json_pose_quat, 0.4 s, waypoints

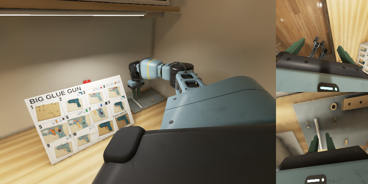R 390 -726 67, 0 1 -100, -53 -85 0, 25. L 456 252 330, 0 0 -100, 41 -91 0, 110. Base. Head -70 34. Camera 147 -84 543, 28 -78 -55, -94 -34 0
{"right": {"position": [0.390, -0.726, 0.067], "rotation": [0.002, -0.961, 0.277, 0.002], "gripper": 0.025}, "left": {"position": [0.456, 0.252, 0.330], "rotation": [0.002, 0.978, 0.210, -0.001], "gripper": 0.110}, "base": [0.000, 0.000, 0.000], "head": [-1.226, 0.585]}

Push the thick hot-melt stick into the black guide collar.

{"right": {"position": [0.390, -0.726, 0.068]}, "base": [0.008, 0.031, -0.035]}
